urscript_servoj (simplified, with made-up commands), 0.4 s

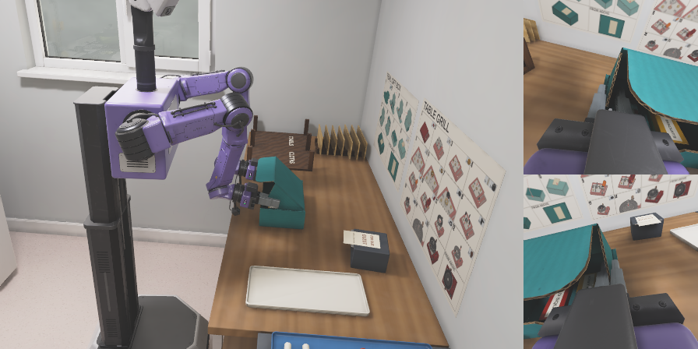R joints 109 -18 27 114 -6 117 -52, 492 -60 98, 98 -10 -17, -10 -99 -2, 6. L joints 110 -5 11 122 -31 114 -44, 512 159 97, 99 -6 -15, -5 -100 3, 20. Torso joints 792. Base. Camera 346 -1370 835, 6 90 -43, 100 -4 6
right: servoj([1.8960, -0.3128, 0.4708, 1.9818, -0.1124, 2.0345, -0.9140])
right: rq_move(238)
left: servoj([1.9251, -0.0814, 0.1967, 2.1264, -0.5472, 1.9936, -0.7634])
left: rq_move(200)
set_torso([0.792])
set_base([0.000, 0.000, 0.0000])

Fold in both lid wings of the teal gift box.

right: servoj([1.8949, -0.3168, 0.4689, 1.9803, -0.1144, 2.0388, -0.9125])
right: rq_move(255)
left: servoj([1.9447, -0.1573, 0.1856, 2.2557, -0.5741, 2.1572, -0.7812])
set_base([0.000, 0.000, -0.0001])
